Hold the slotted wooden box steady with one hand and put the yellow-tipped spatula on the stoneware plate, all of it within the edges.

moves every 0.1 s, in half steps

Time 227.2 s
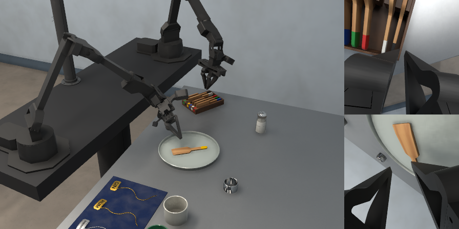C533 R507705536559556441499573568032 L536710630485599491447500585010

R473372512 L510362533490500492540
R467372512 L510378560492500493540
R463384509 L507406570495500496518
R468404508 L504432564
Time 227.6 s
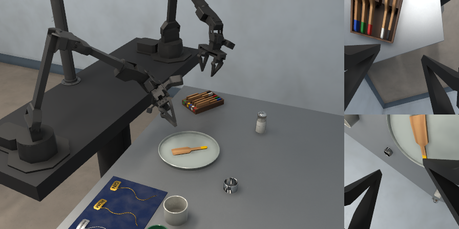C533 R503691537559556442500573569066 L537696638487599490447502585066

R477426505 L503454543
L503466524495500496500
hold
hold
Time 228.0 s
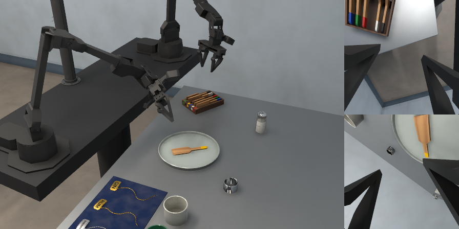C533 R500688538559556442500572569066 L537694642487599490447501585066

hold
hold
hold
hold
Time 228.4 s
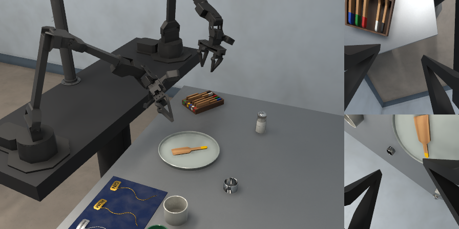C533 R500688538559556442500572569066 L537694642487599490447501585066

hold
hold
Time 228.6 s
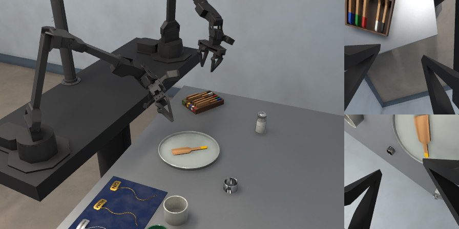C533 R500688538559556442500572569066 L537694642487599490447501585066

hold
hold
hold
hold
hold
hold
hold
hold
hold
hold
hold
hold
hold
hold
hold
hold
hold
hold
hold
hold
hold
hold
hold
hold
hold
hold
hold
hold
R500466500
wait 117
done
